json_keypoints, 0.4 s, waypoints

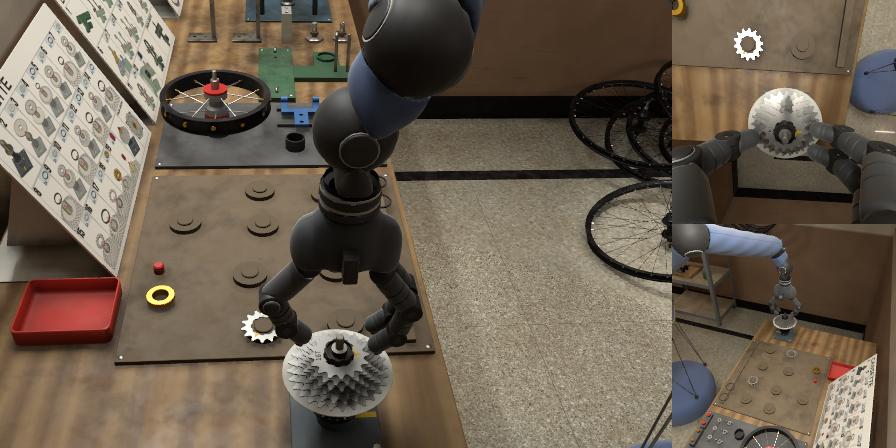R 733 -449 146, 1 -1 -100, -76 65 -1, 61, tips 0 -42 167, 15 41 170, -15 41 170. Base. Camera 1137 -88 728, -58 -54 -62, -70 71 4
{"arm": {"points": [732.6, -448.5, 266.0, 764.1, -475.5, 146.4, 702.9, -423.2, 145.6], "thumb": [0.0, -41.8, 167.1], "index": [15.2, 41.2, 169.6], "middle": [-15.2, 41.2, 169.6]}, "base": [0.0, 0.0, 0.000]}

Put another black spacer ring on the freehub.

{"arm": {"points": [682.9, -482.2, 286.7, 707.1, -503.3, 167.0, 660.1, -463.2, 166.4], "thumb": [0.0, -32.4, 158.6], "index": [15.2, 30.3, 159.7], "middle": [-15.2, 30.3, 159.6]}}
